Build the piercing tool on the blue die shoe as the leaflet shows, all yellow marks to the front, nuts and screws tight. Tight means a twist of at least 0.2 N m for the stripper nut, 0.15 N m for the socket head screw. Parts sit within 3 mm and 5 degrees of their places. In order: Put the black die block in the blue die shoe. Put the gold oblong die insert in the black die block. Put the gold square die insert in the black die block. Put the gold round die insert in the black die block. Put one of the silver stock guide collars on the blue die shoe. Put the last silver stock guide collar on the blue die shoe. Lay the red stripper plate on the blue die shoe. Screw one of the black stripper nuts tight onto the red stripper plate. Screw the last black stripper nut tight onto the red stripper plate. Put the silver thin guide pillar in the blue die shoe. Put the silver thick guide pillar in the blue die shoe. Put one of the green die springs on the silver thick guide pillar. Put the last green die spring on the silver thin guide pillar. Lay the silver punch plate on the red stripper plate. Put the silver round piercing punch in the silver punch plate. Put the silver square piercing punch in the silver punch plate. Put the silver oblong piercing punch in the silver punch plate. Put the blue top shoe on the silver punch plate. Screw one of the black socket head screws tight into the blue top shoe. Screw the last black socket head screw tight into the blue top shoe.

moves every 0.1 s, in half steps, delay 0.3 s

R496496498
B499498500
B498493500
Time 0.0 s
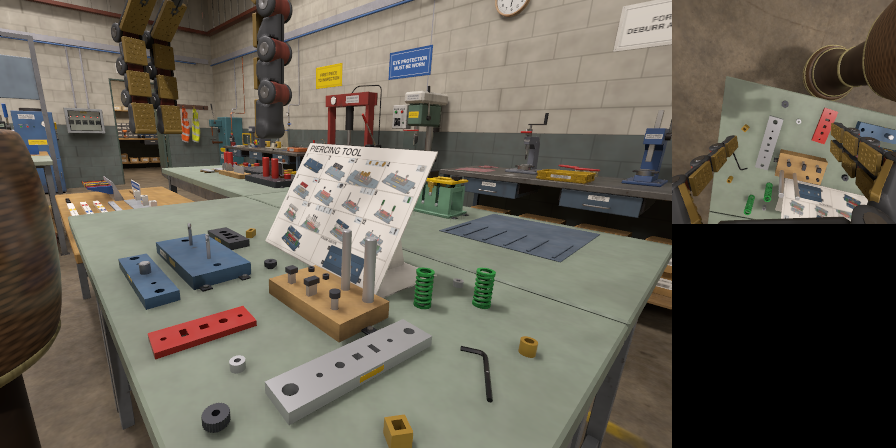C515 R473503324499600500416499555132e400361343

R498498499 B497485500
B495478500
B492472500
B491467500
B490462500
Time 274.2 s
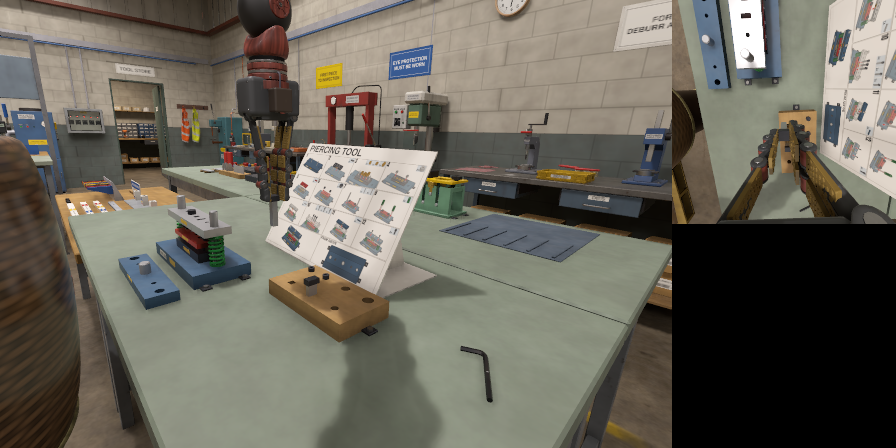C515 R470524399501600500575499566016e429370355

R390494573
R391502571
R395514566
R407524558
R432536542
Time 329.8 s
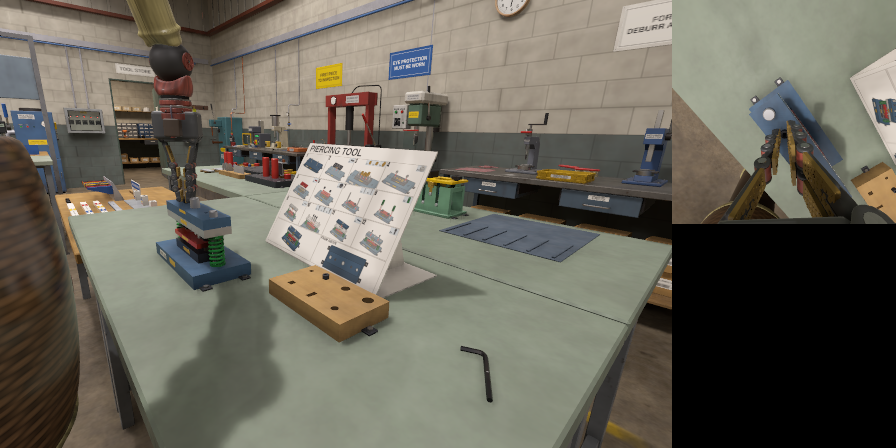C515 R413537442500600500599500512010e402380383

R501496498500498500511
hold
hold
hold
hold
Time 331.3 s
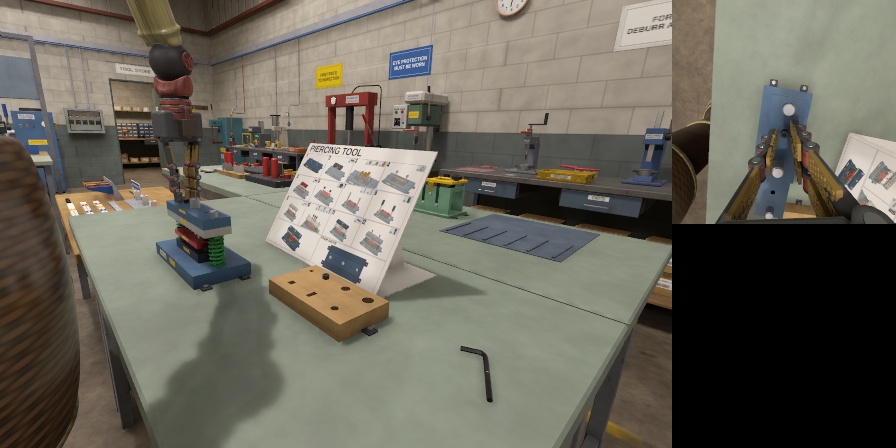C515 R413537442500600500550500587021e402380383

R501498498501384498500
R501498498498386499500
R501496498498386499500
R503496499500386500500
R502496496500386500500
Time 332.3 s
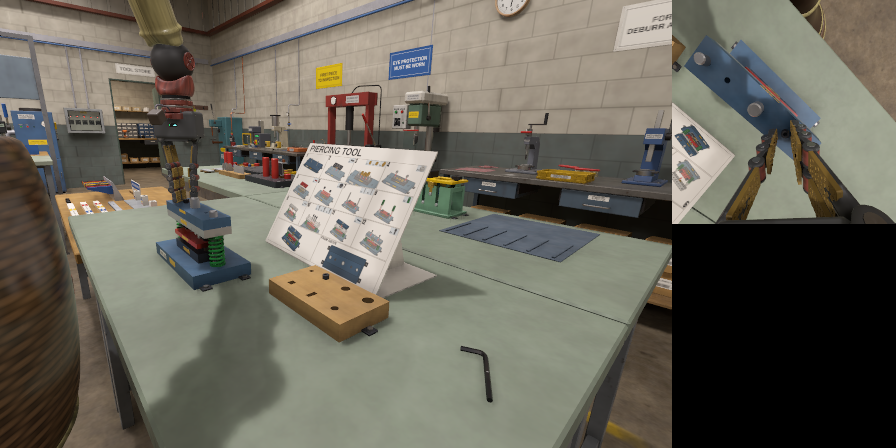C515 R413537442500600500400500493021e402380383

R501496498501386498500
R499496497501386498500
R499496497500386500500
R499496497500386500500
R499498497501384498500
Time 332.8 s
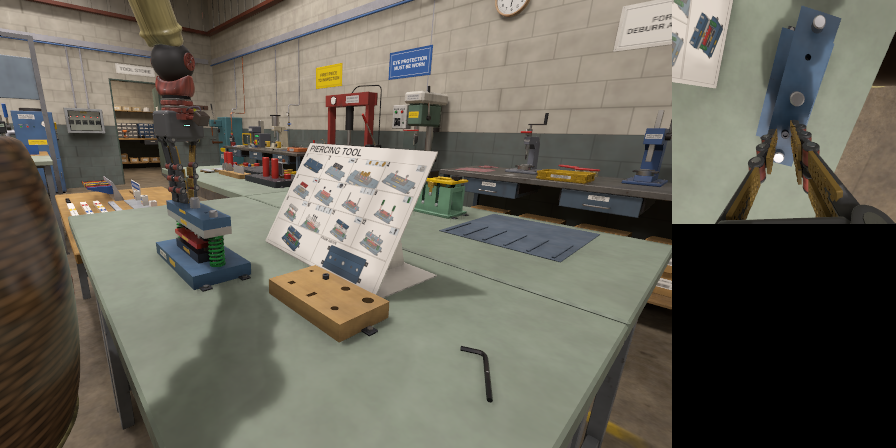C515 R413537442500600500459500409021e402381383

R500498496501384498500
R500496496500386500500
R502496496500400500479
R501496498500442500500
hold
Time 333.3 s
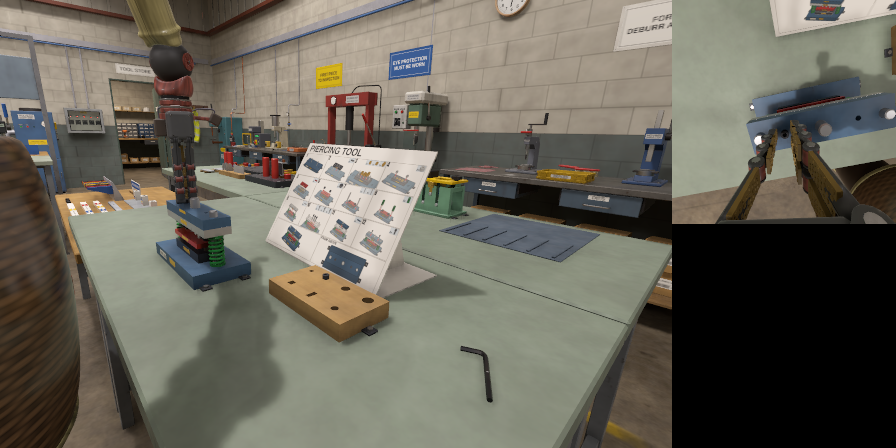C515 R413537442500600500561500421021e402381383

hold
hold
hold
hold
hold
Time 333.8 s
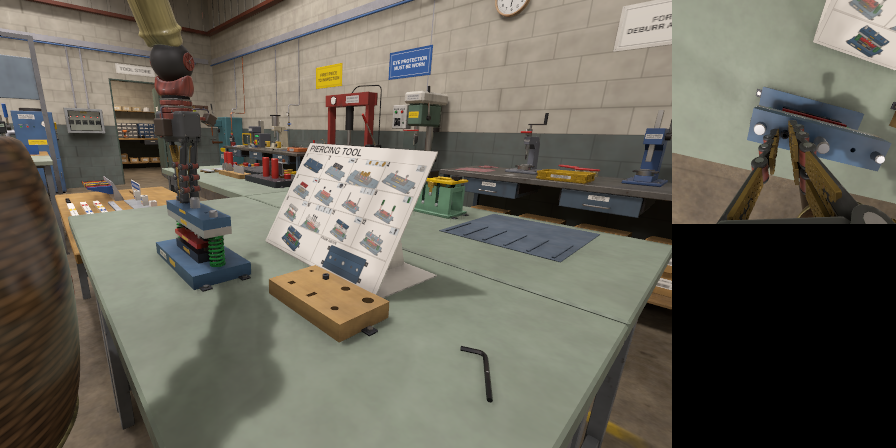C515 R413537443500600500585500448015e402381384

R501496498501514498500
R501496498500558500500
R501496498502596501500
R501496498502612501500
R503496499500614500500
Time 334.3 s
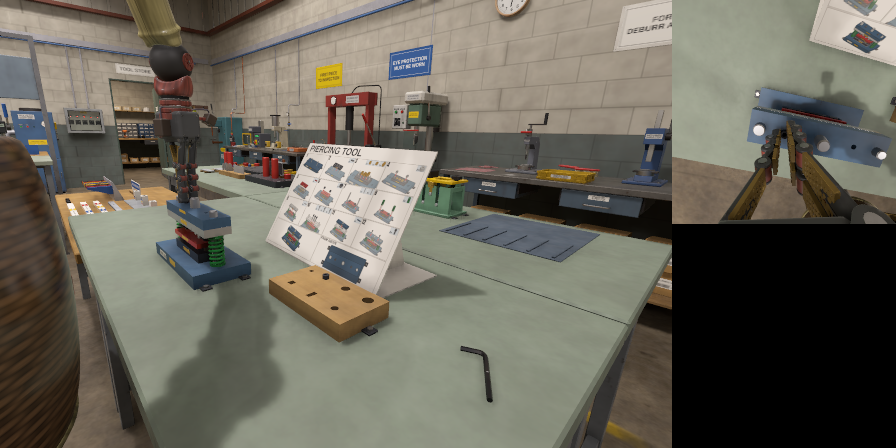C515 R413537442500600500580499440009e402381384

R503496499500614500500
R503496497502614501500
R502496496502614501500
R502496496502616501500
R502496496502616501500
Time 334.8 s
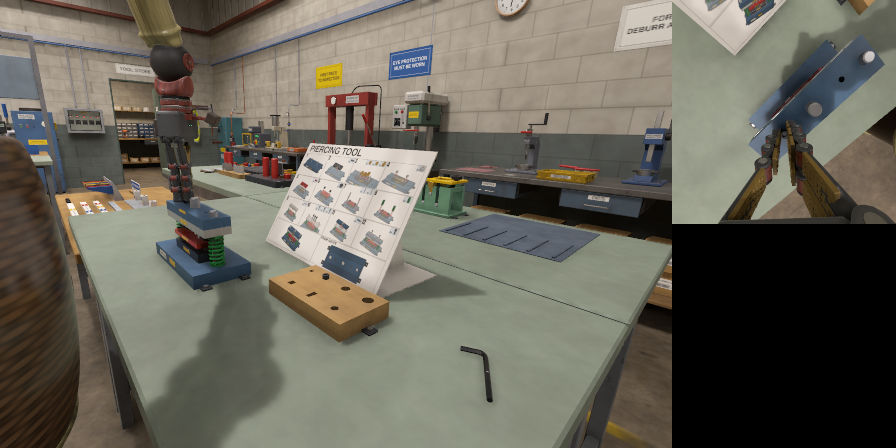C515 R413537442500600499487499401009e402381384

R502496496501614503500
R502496496499614502500
R502496496500614500500
R502496496500614500500
R502496496502616501500
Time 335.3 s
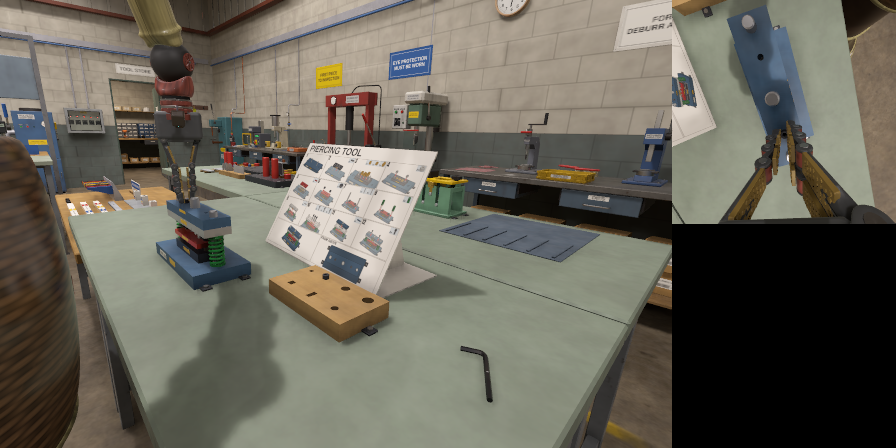C515 R413537442500600500407500464009e402381383

R502496496502616501500
R502496496502614501500
R501496498502614501500
R501496498502614501500
R501496498502614501500
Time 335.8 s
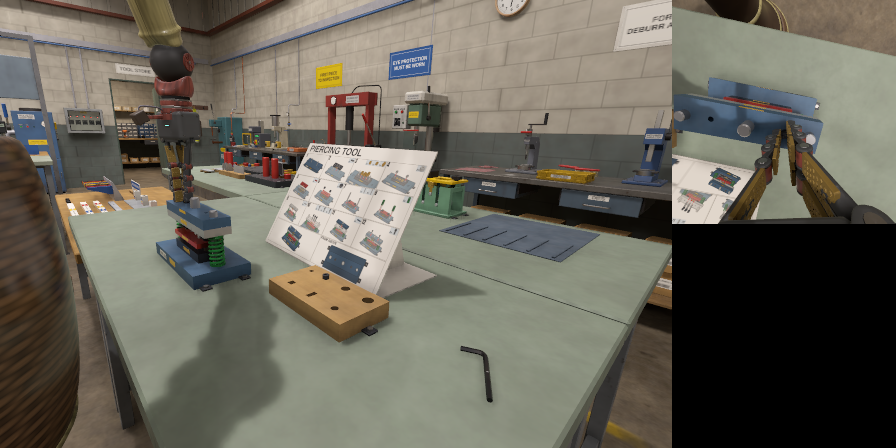C515 R413537442500600500425500566009e402381383

R501496498502614501500
R501496498502616501500
R501496498502616501500
R501496498502614501500
R501496498502614501500
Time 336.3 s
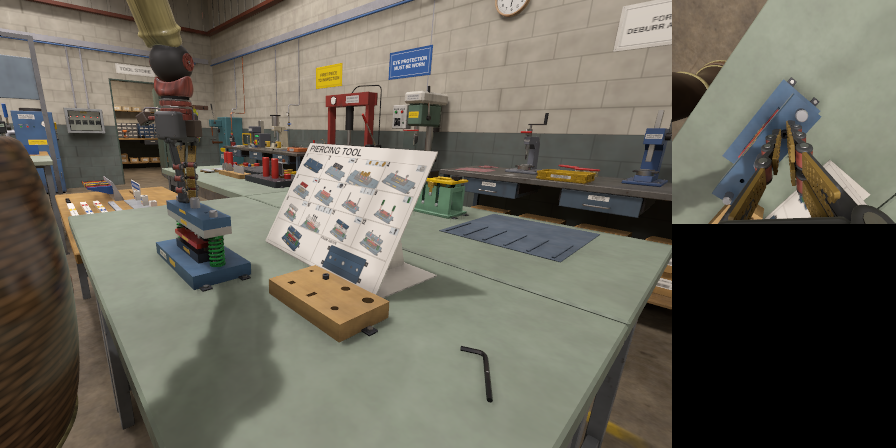C515 R413537442500600500522500598009e402381383

R501496498502614501500
R501496498500600500500
R501496498500558500500
hold
hold
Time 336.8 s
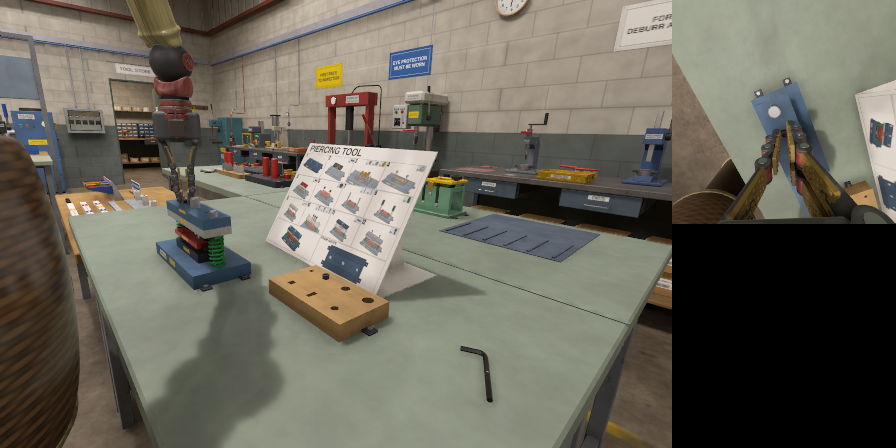C515 R413537442500600500596500528009e402381383

R501496498500500500512
hold
hold
hold
hold
hold
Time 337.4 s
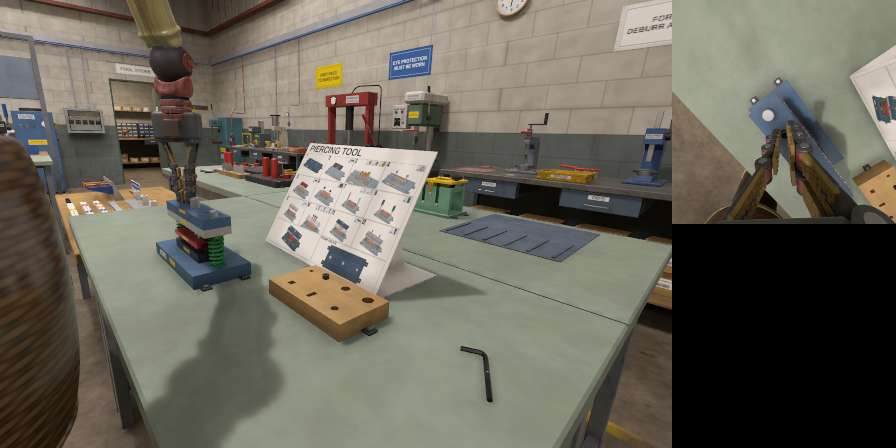C515 R413537442500600499599500512010e402381384

R500496496500498500500
R501496494500466500500
R502496494500420500500
R502496496500394500500
R502496496501386498500
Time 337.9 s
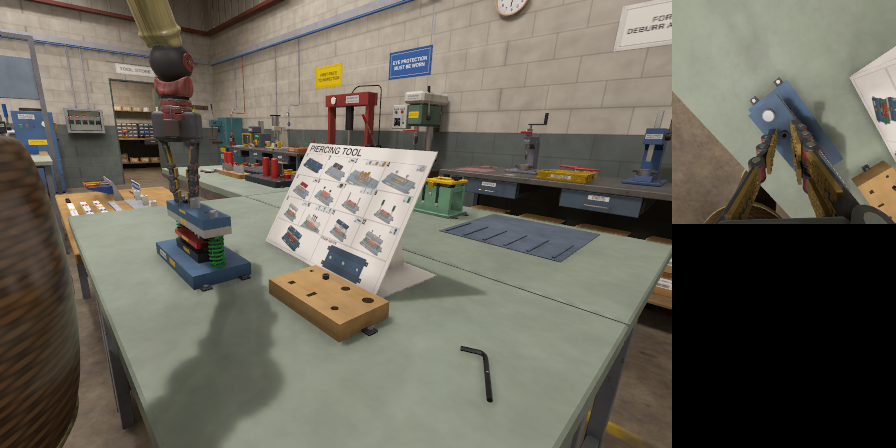C515 R413537442500600499599500512021e402381384

R502496496501384498500
R502496496500386500500
R502496496500386500500
R502498496500386500500
R502498496500386500500
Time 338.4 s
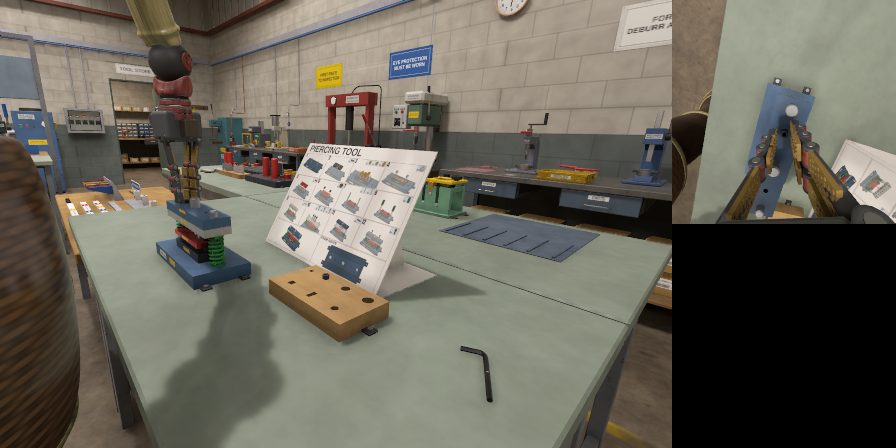C515 R413537442501600500540500592021e402380383

R501496498500386500500
R501496498500384500500
R501496498501384498500
R502498496501386498500
R501496498498386499500
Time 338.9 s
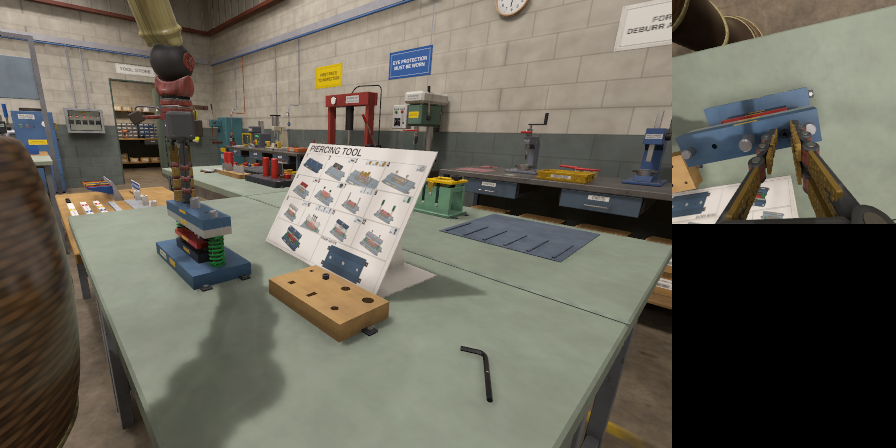C515 R413537442500600500438500579021e402380383

R501496498498386499500
R501496498501386498500
R499498497501386498500
R499496497500386500500
R501496498500384500500
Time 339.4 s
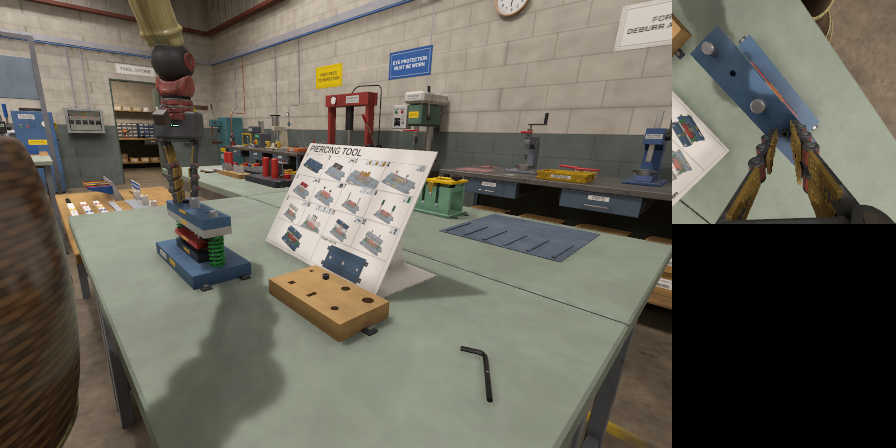C515 R413537442500600500400500493021e402381384

R501496498500384500500
R499498497500386500500
R499498497501386498500
R500496496501386498500
R500496496500386500500
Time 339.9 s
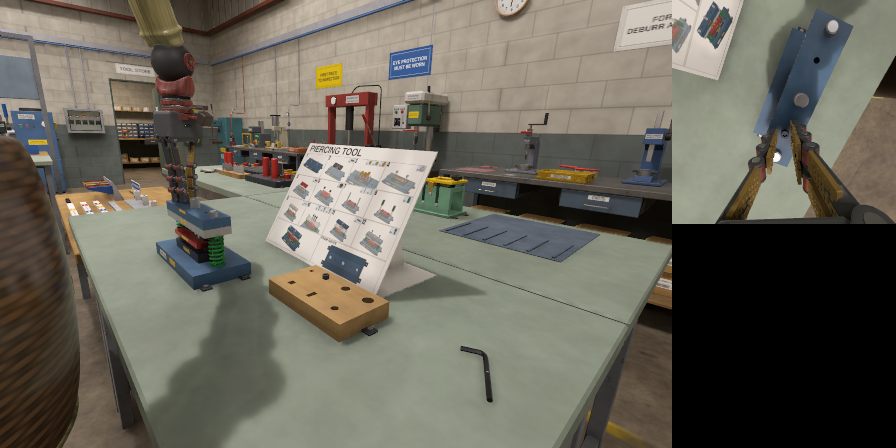C515 R413537443500600500469500405021e402381384

R499498497500386500500
R501502498501386498479
R502502496501420498500
R500498496500466500500
hold
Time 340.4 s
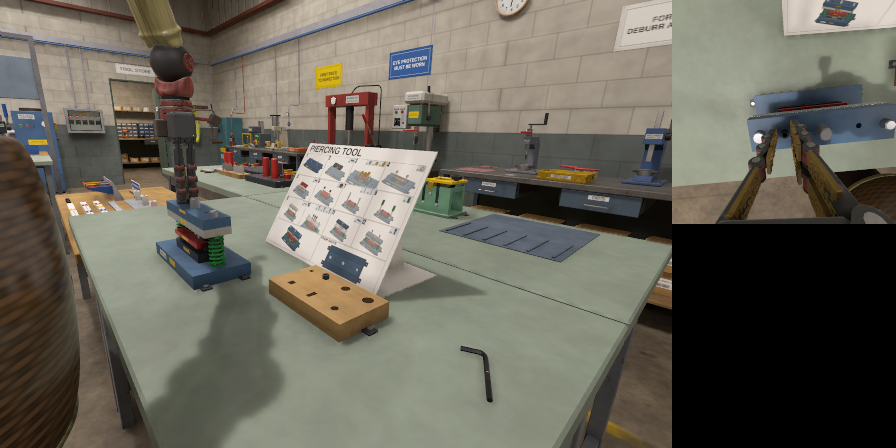C515 R413538443500600500569500428021e402381384

hold
hold
hold
hold
R501496498500502500500
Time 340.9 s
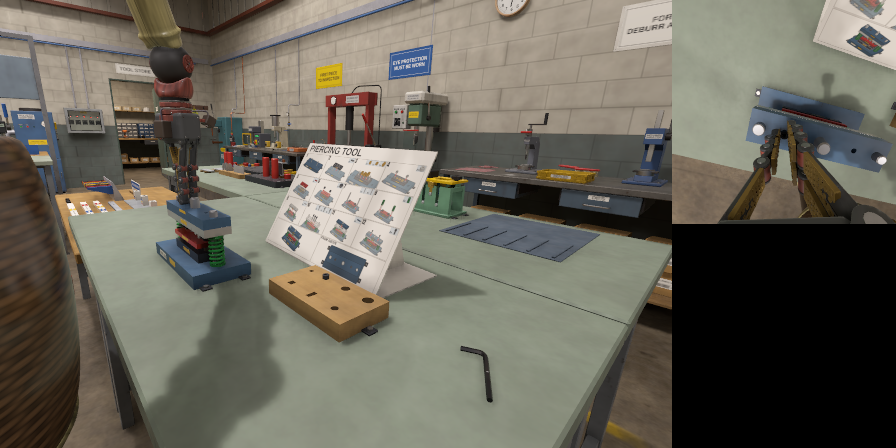C515 R413538442500600500585500448011e402381384

R501496498500534500500
R501496498502580501500
R501496498502608501500
R503496499502614501500
R503496499502614501500
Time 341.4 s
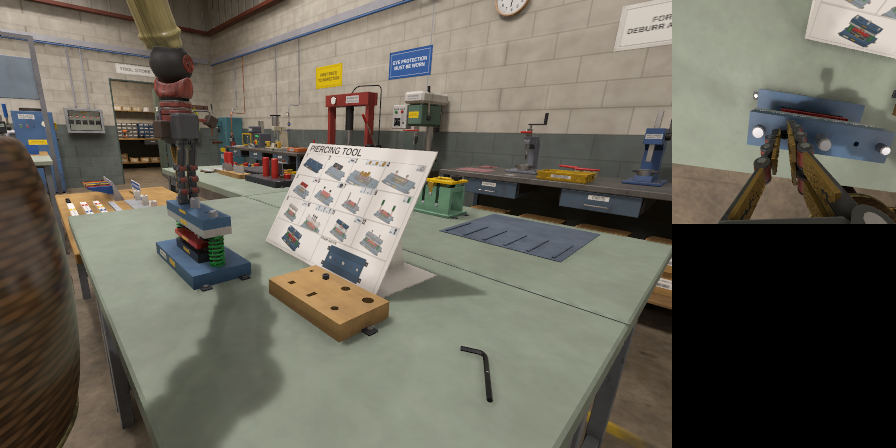C515 R413538442500600499574499433010e402381384

R503496499502614501500
R503496499501614503500
R503496499501614503500
R502496496502616501500
R502496496500616500500
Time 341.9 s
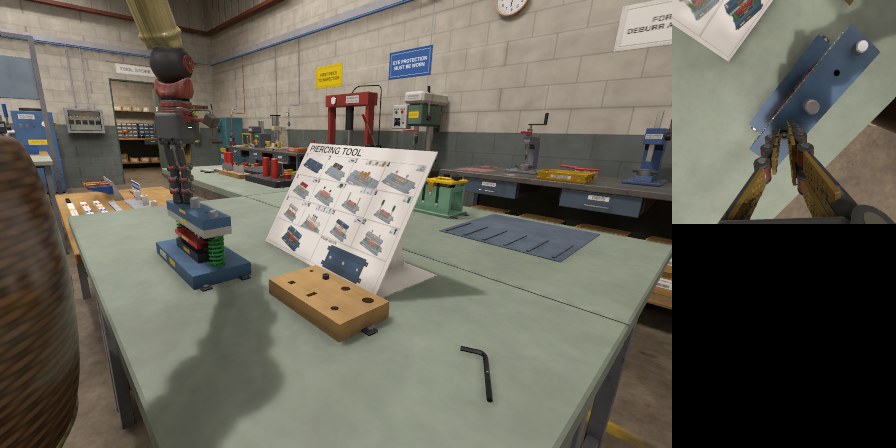C515 R413538442500600500477500403010e402381384

R502496496500614500500
R502496496502614501500
R502496496502614501500
R502496496500616500500
R502496496500616500500
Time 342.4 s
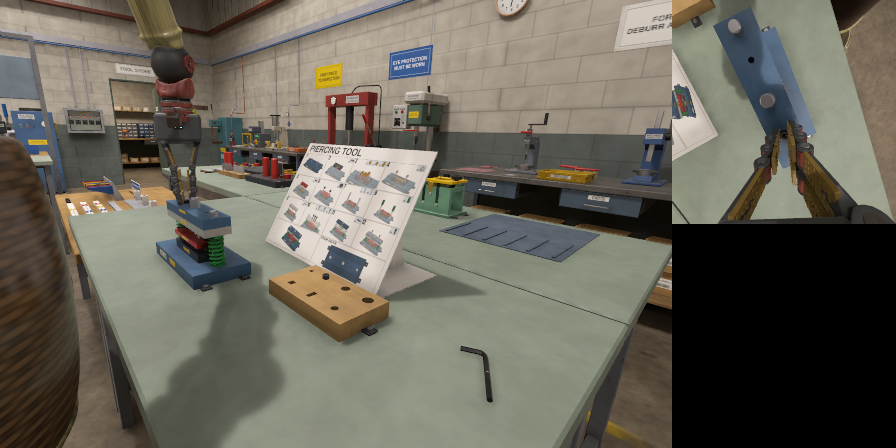C515 R413538442500600500403500475010e403381384

R502496496502614501500
R502494496502614501500
R502494496502616501500
R500496496500616500500
R500496496500616500500
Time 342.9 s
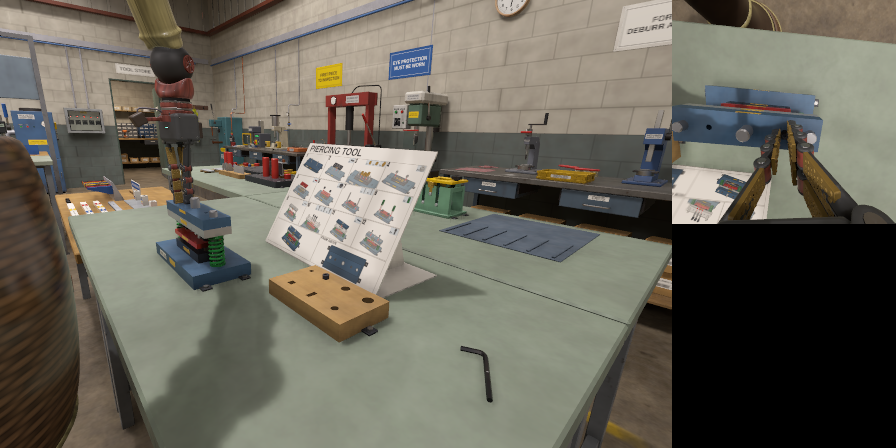C515 R413538442500600500432500573011e403381384

R497496497502616501500
R498496495502616501500
R498496495501616503500
R500496496499614502500
R500496496499616502500
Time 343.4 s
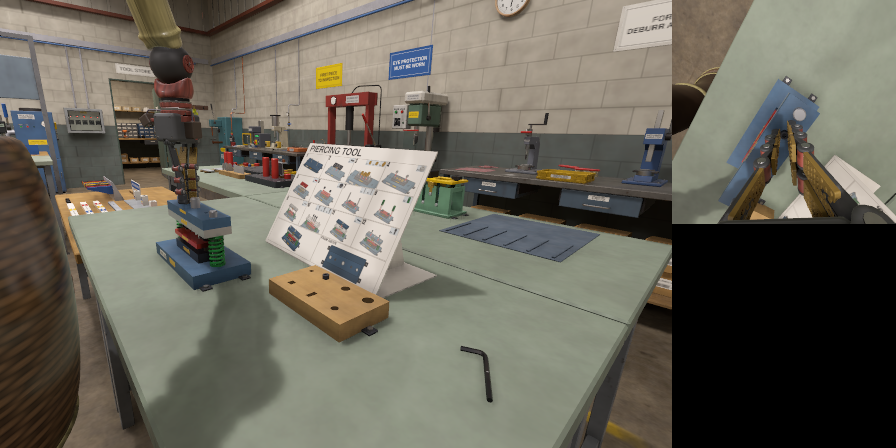C515 R413538442501600500533500594011e402381384

R499496497500614500500
R499496497502582501500
R499496497502536501500
hold
hold
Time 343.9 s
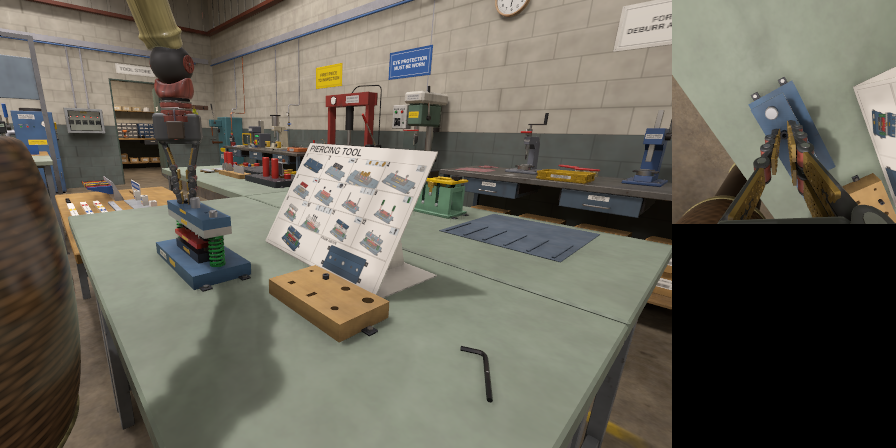C515 R413538442500600500598500519011e402381384

R500496496500500500512
hold
hold
hold
hold
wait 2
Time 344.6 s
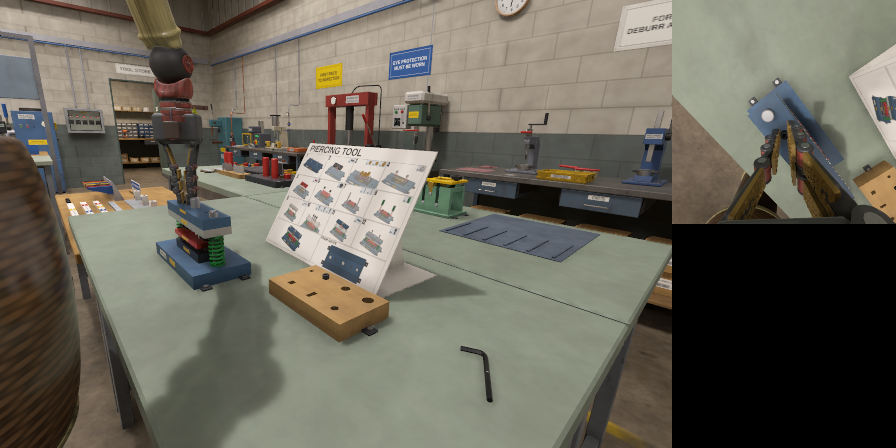C515 R413538442500600500599500511012e402381384

hold
R499488497
R502476496500498500506
R510458491500492500500
R525448482500484500500
R552454470500464500500
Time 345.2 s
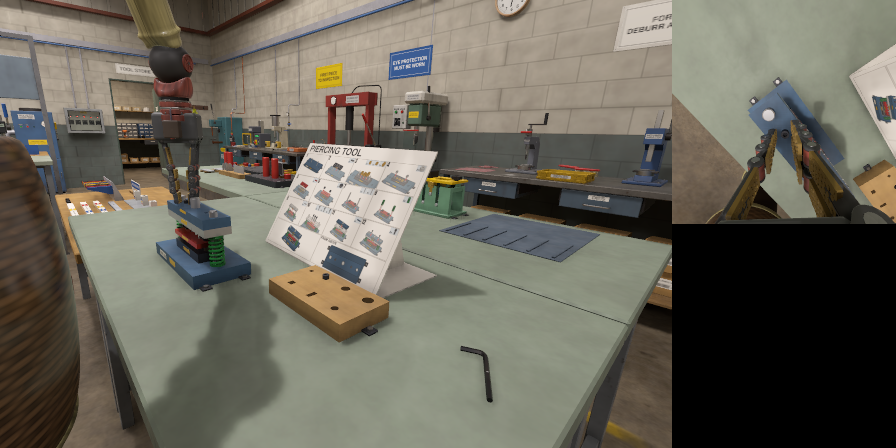C515 R413537442500600500599500511022e402381383

R575468456500444500500
R593482446498428499500
R600492445499416497500
R598504444499412497500
R595508445499410497500
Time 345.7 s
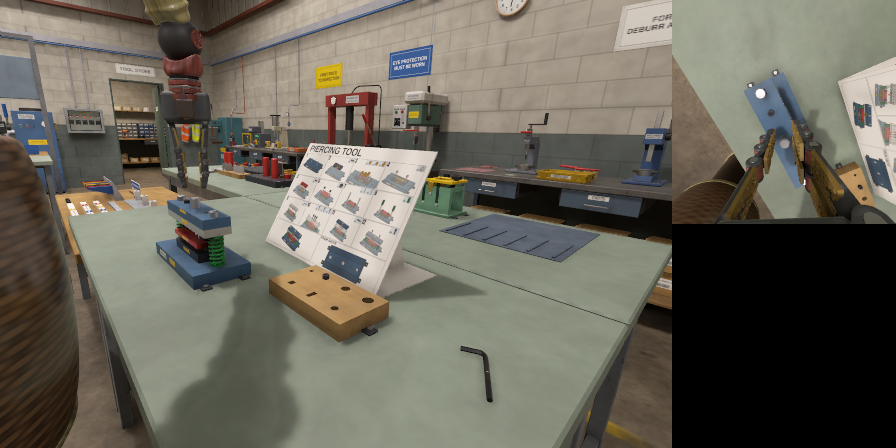C515 R423527436500600500593500537028e406374375

R594510444499408497500
R593512446499408497500
R595514447499408497500
R595516447499410497500
R595520445499410497500
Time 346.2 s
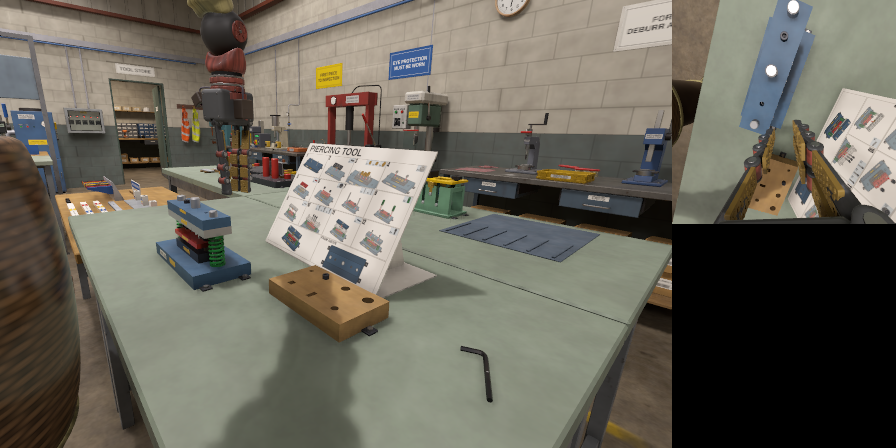C515 R449528422499600501536500593028e419373368

R598526444499410497500
R595536445499416497500
R592546448499422497500
R581558454499436497500
R563566464499452497500
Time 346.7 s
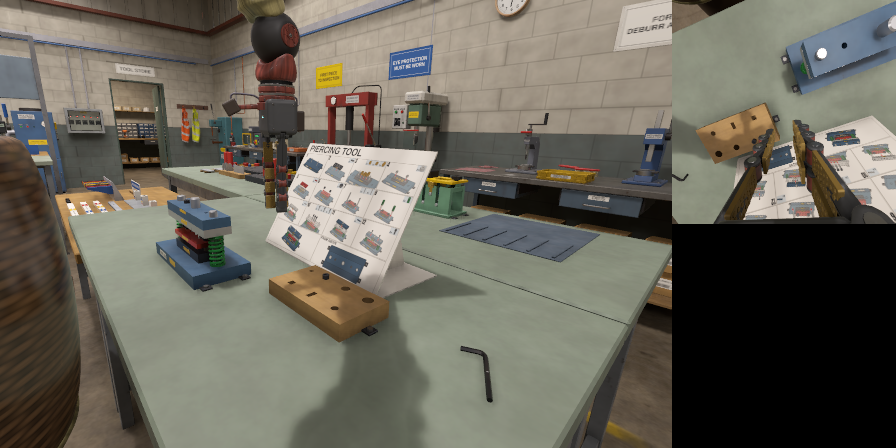C515 R475534408499600501454499589028e435378364

R541566476500468496500
R521558487500482496500
R504540495
R498524499
R497510501
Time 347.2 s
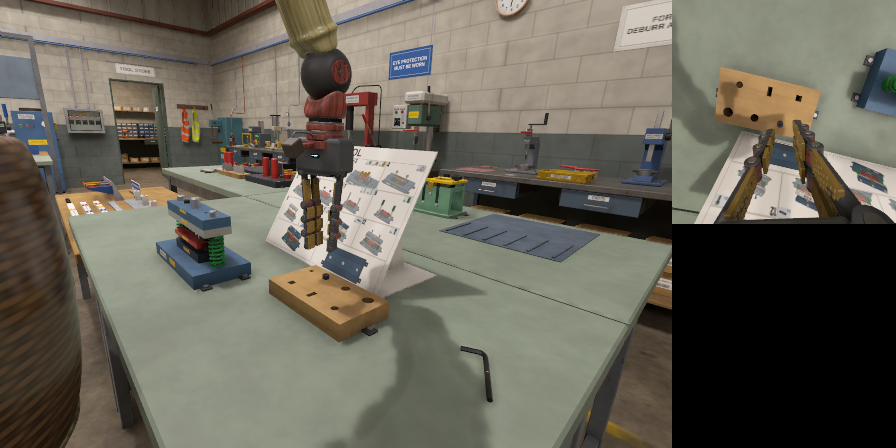C515 R495550398498600500415498553028e452391363

hold
hold
hold
hold
hold
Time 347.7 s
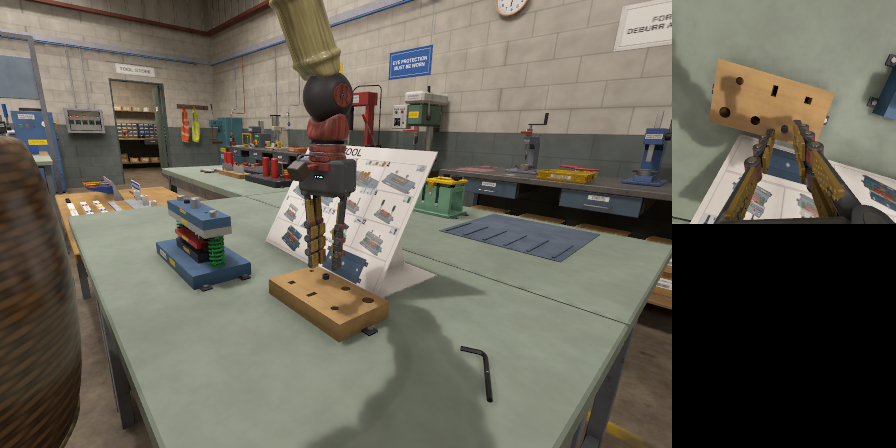C515 R496557397500600500414500551028e454396365

R496496500
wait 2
R496498498
hold
R498500499
R498518499
R499534497
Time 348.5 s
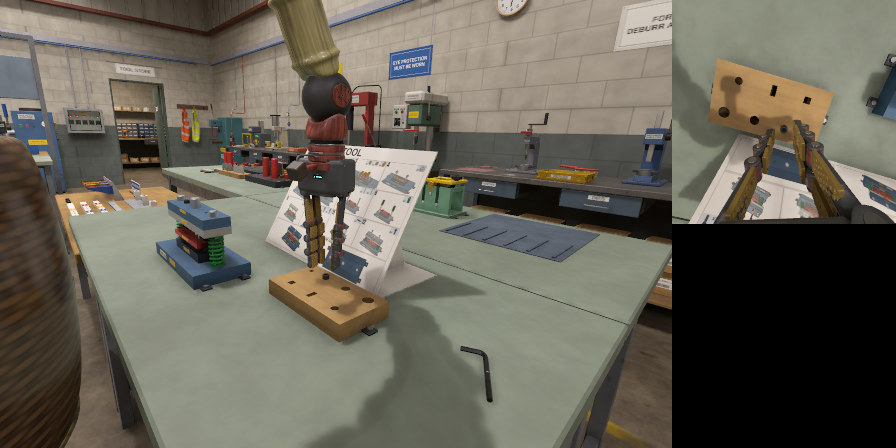C515 R496557397500600500414500551028e454396365

R499526497
hold
hold
R494496498500500500472
hold
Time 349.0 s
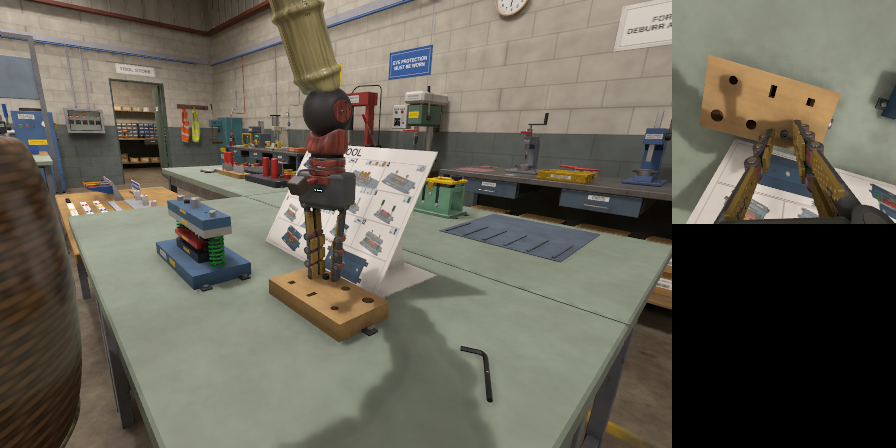C515 R496563397500600500414500551028e456400366

R498498499
R500496500
hold
hold
hold
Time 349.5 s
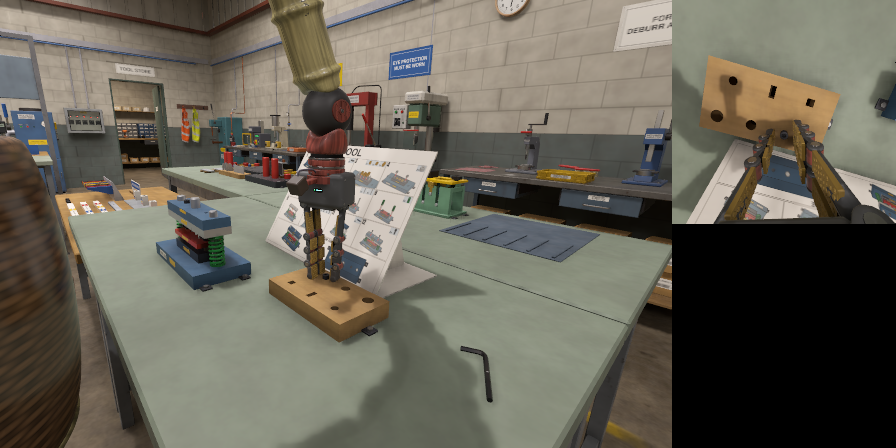C515 R496563397500600500414500551028e456400366

hold
hold
hold
hold
hold
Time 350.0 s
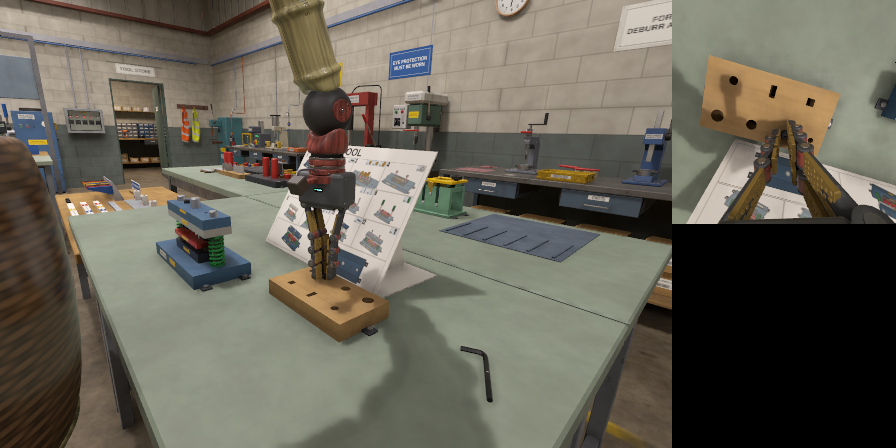C515 R496562397500600500414500551010e456400366

R498484499
R498470499
R496450498500498500500
R489434500500494500500
R470420509500476500500
R447416516498454499500
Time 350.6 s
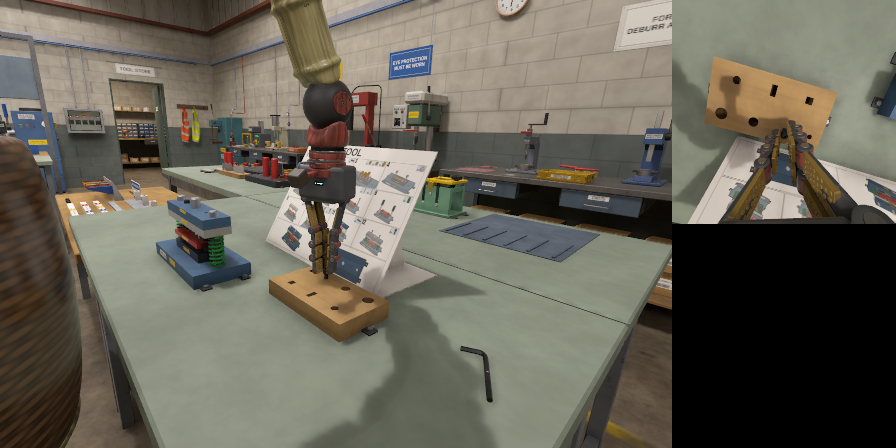C515 R496559397500600500414500550010e455398366

R429424524498430499500
R416436529499412502500
R413450530499402502500
R416458529499400502500
R419466526499400502500
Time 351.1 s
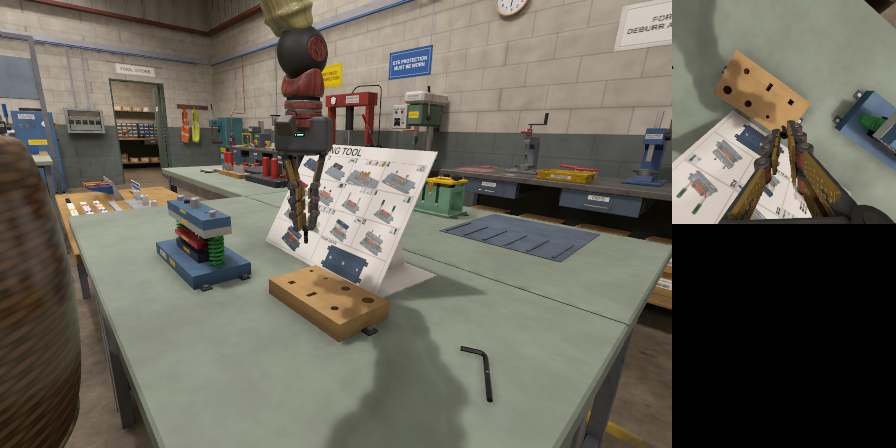C515 R484539401501600500401501511010e442382362

R424470526499400502500
R424474526499400502500
R423474528499400502500
R421476527500402500500
R419478526500402500500
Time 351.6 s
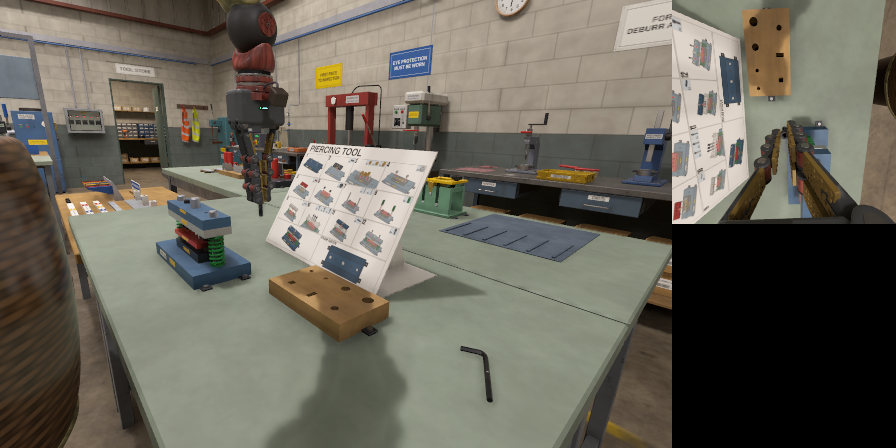C515 R462529409500600500432500427010e427373362

R419484526499408502500
R424492526499416502500
R439508521501436503500
R457522514501458503500
R478526506501478503500
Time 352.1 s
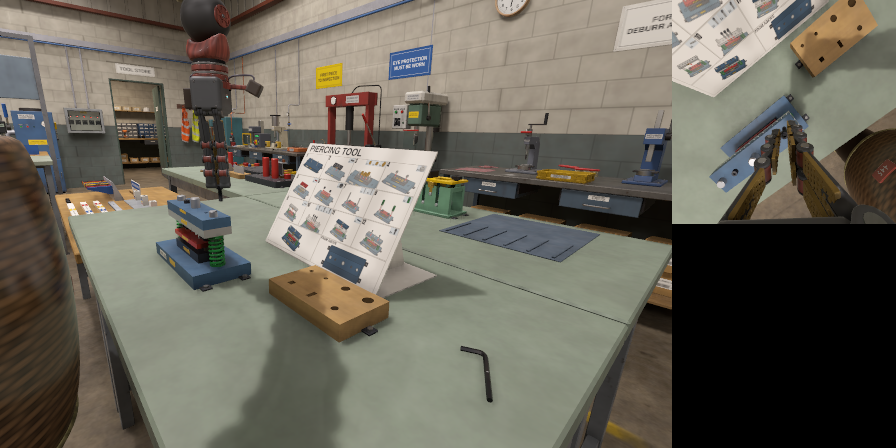C515 R440524417501600499516499401010e414369363

R494520499
R502510496
hold
hold
hold
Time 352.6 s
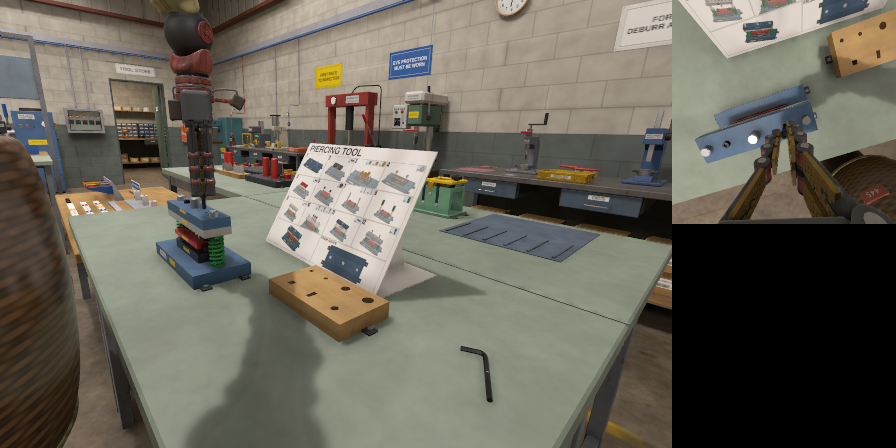C515 R432529420500600499542500409010e411371367

hold
hold
hold
R504498495
hold
hold
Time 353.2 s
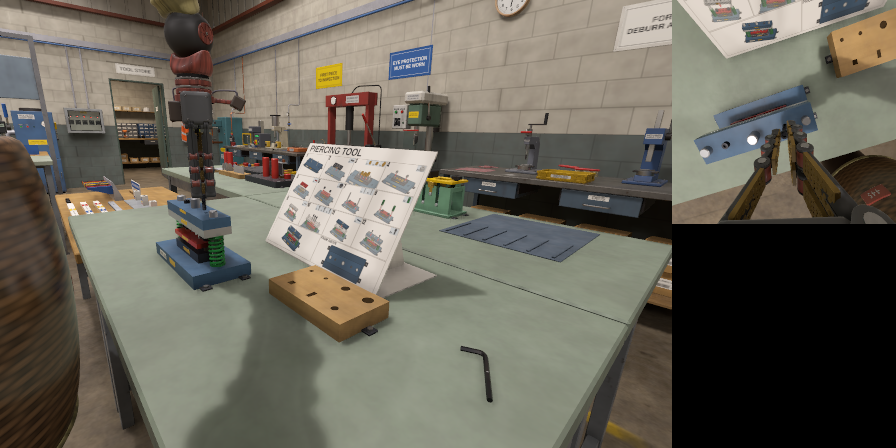C515 R432530420500600500542500409010e411371368

hold
hold
R499500497
R501502498
R501504498
R501502498
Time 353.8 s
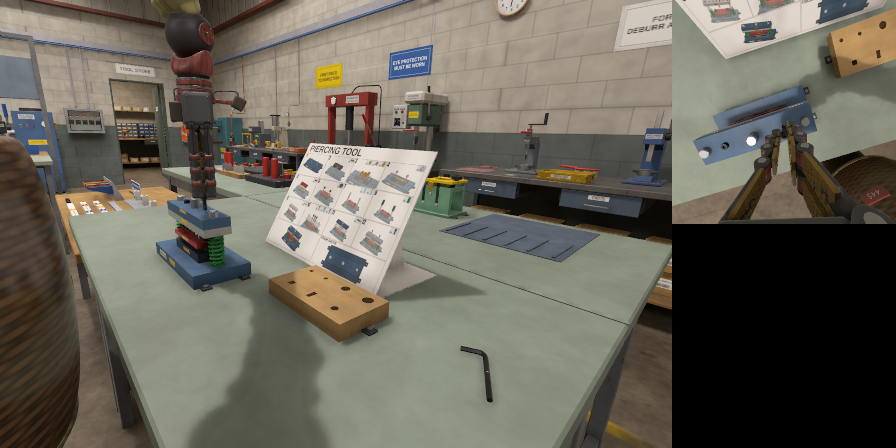C515 R433530420500600500542500409010e411371368

R500502496
R500500496
R500502496
R501502498
R501504498
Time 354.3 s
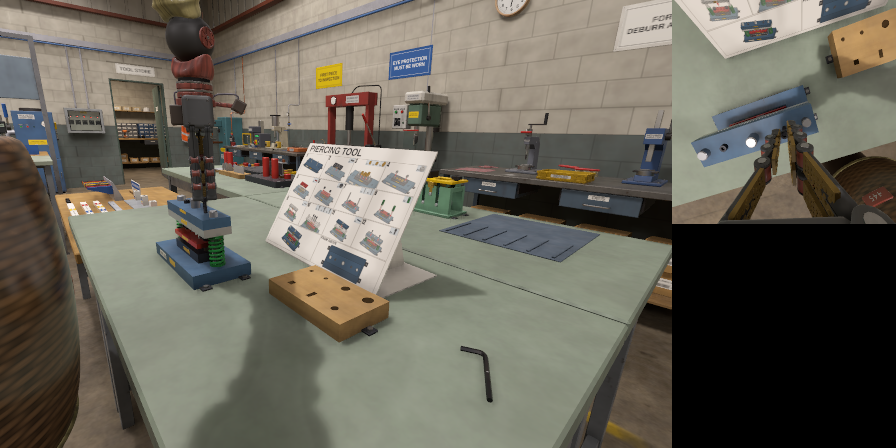C515 R433531420500600500542500409010e411372369

R501506498
R502508496
R502508496
R500506496
R499506497
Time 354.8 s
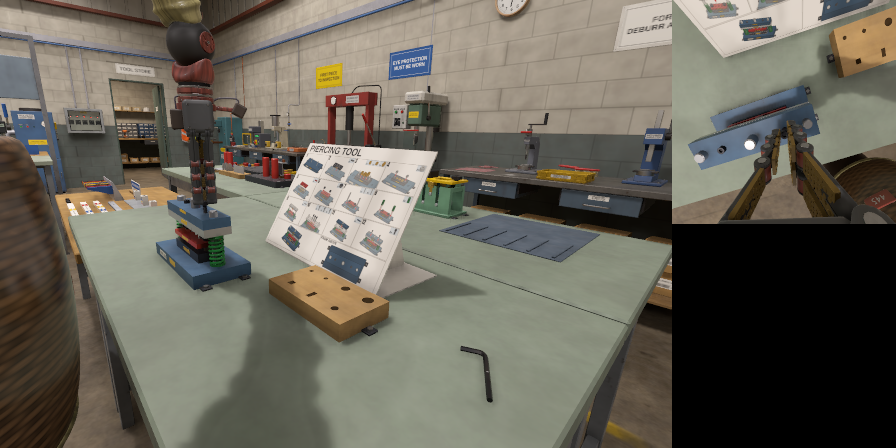C515 R433533420500600500542500409010e412374370

R499508497
R501506498
R500494496
hold
hold
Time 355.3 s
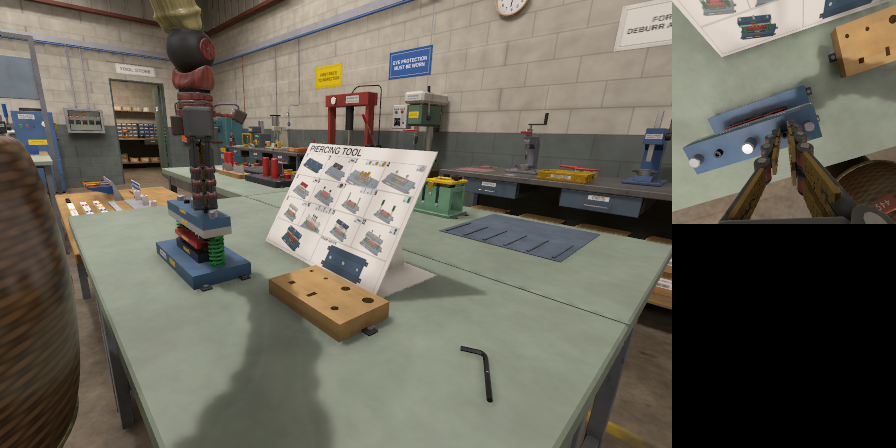C515 R433536420500600500542500409010e413375371

hold
hold
hold
R501500498
R503502499
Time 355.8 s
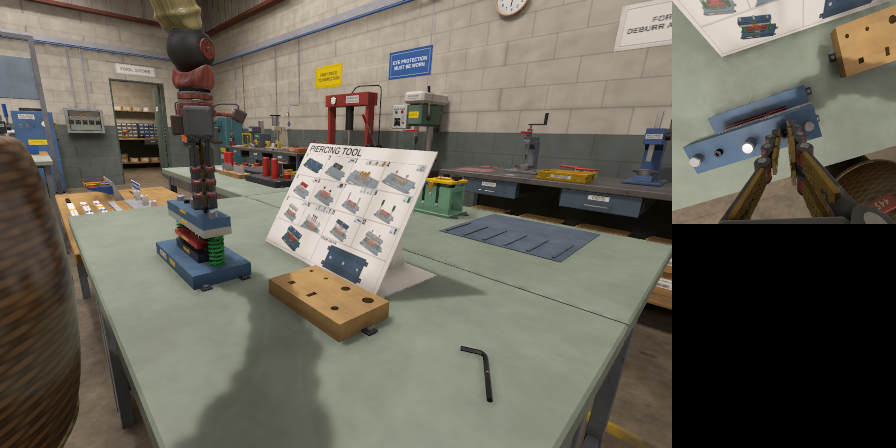C515 R433536420500600500542500409010e412375371

R501504498
R501502498
hold
hold
R502502496500548500500
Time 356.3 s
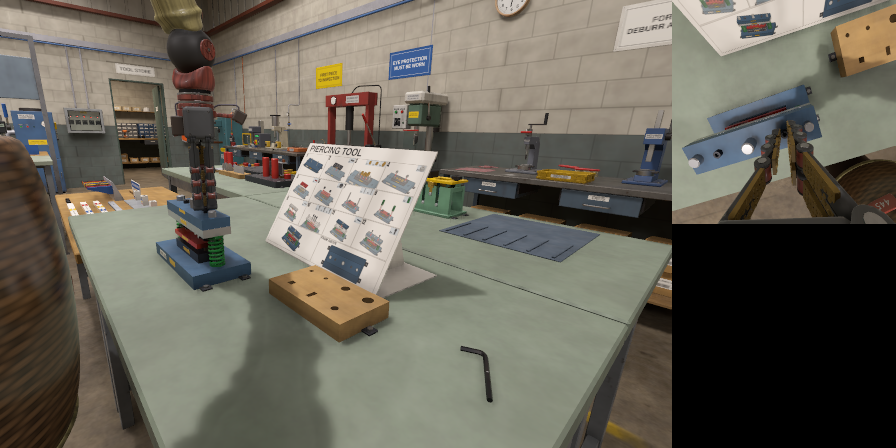C515 R433536420500600500542500409010e413375372

R502502496502596501500
R502502496502614501500
R503502497500616500500
R503502497500618500500
R503502497502618501500
